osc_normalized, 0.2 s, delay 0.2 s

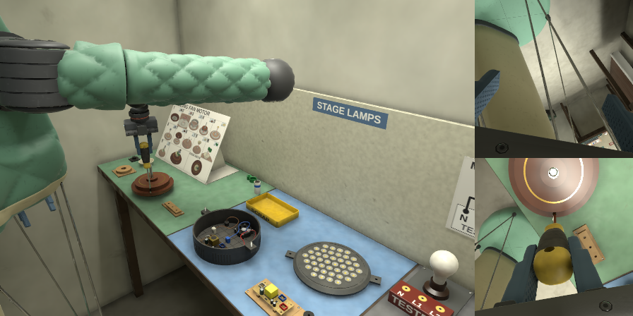R 520 -19 207, 3 3 -100, 76 -65 0, 31. L 244 278 -8, -16 -65 -74, 51 -70 50, 110. Base. Camera -296 -895 679, 79 46 -41, 50 -87 -2

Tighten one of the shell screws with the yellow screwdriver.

[0.002, 0.003, 0.000, -0.011, 0.014, -0.320, 0.60, 0.000, 0.000, 0.000, 0.000, 0.000, 0.000, -1.00, 0.000, 0.000, 0.000]
